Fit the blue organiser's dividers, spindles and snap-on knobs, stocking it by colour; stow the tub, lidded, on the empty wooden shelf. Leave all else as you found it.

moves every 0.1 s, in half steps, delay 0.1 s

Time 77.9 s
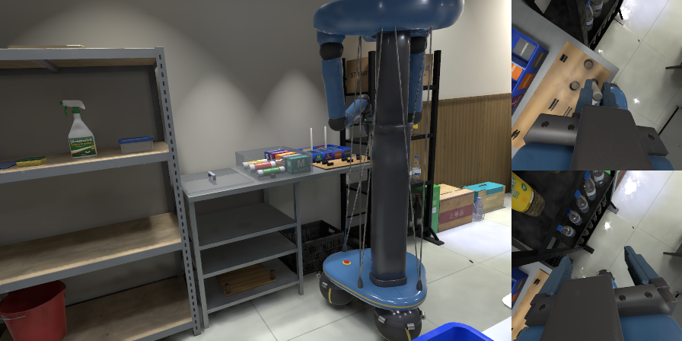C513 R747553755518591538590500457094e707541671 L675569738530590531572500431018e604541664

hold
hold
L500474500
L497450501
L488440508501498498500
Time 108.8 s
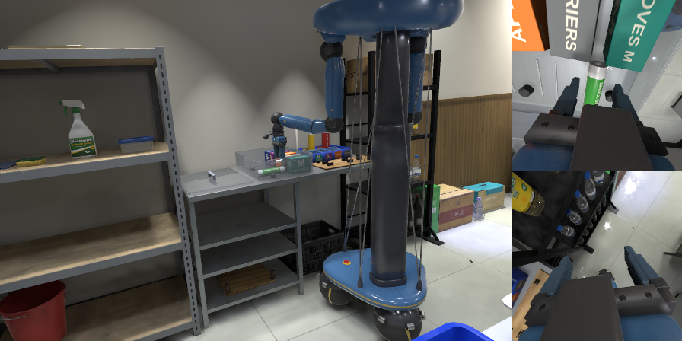C513 R747553755518591538590500457094e707541671 L525592688500600500537500407060e596542654

L500554500
L500554500
L500550500
L500536500
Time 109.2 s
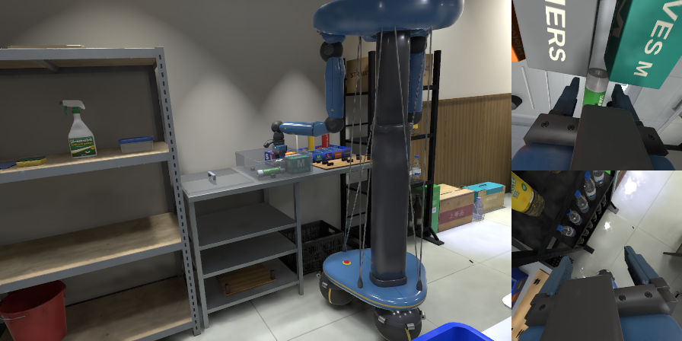C513 R747553755518591538590500457094e707541671 L525604688500600500537500407060e597542653

L501522498
L500510500
hold
L500500500
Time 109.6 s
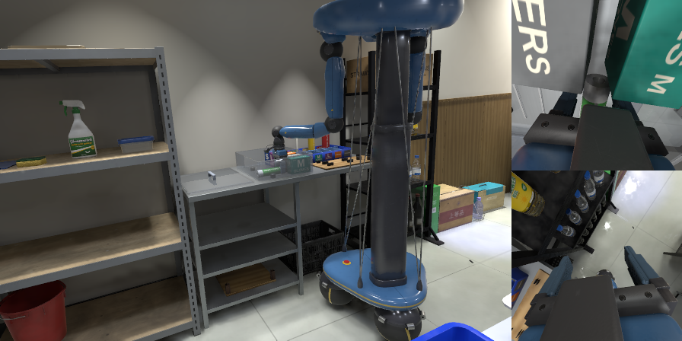C513 R747553755518591538590500457094e707541671 L525610688500600500537500407060e596542654

L500500500500500500475
hold
hold
hold
hold
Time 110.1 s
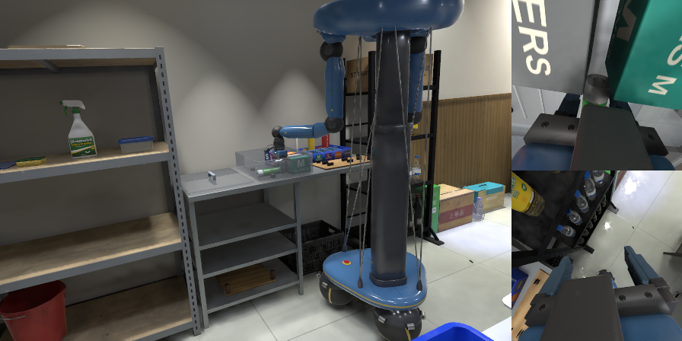C513 R747553755518591538590500457094e707541671 L525610688500600500537500407044e596542654

hold
hold
hold
L501476498
L501454498
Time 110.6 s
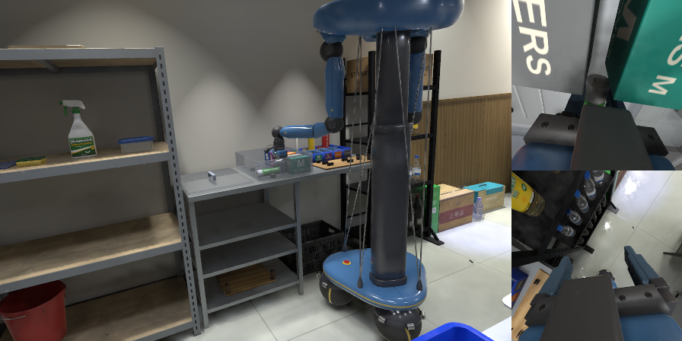C513 R747553755518591538590500457094e707541671 L525609688500600500537500407038e597542653

L500444500
L499442502
L498438505499500502500
L495434515502498505500
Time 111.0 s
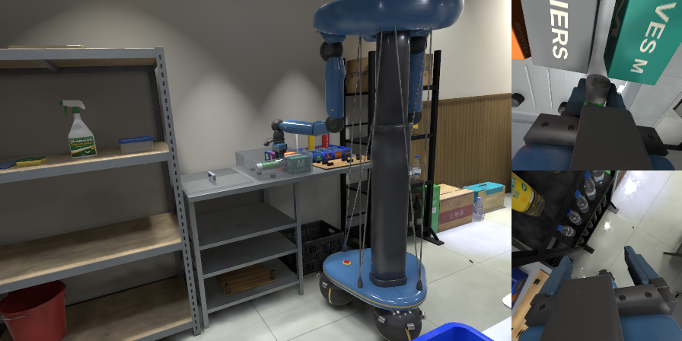C513 R747553755518591538590500457094e707541671 L525599688500600500537500407038e597542653

L488428541508488512500
L481422566515480520500
L483422582524470524500
L488426591534464526500
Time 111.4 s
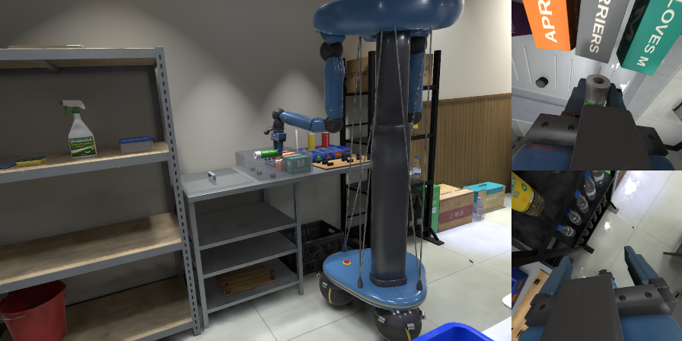C513 R747553755518591538590500457094e707541671 L522583697490599506544509411038e595542654

L497430595541462525500
L506430599546464520500
L514432601549468513500
L521434601553472508500
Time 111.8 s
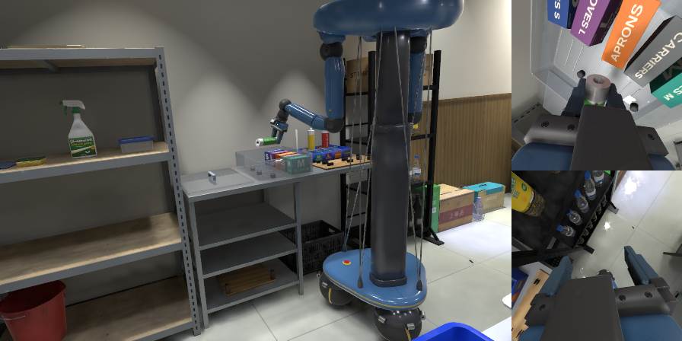C513 R747553755518591538590500457094e707541671 L522565721466589531563546438038e597542652

L530434601556474503500
L537434600558478497500
L540434597559482491500
L544436592558484487500
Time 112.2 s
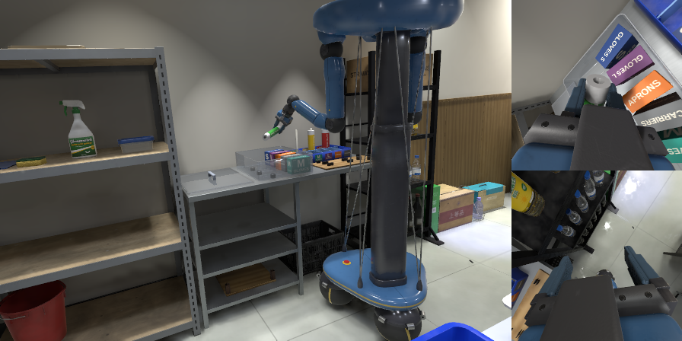C513 R747553755518591538590500457094e707541671 L527552740458573554571564470038e597542651

L549438592557488484500
L550440588555492479500
L552442585555494474500
L552444580554498472500
